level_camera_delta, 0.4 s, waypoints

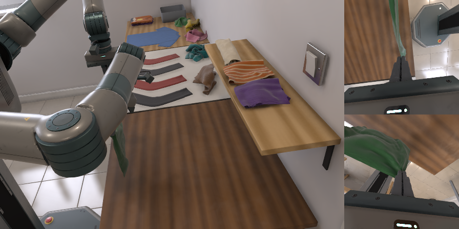R -256 523 706, -42 91 -4, 43 16 -89, 2. L -283 508 936, 1 100 -5, -100 0 -9, 2. Base. Camera 1528, -6 56 82, 99 11 0

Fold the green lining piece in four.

R500530500500499498498 L500516500499500500498 B500500500
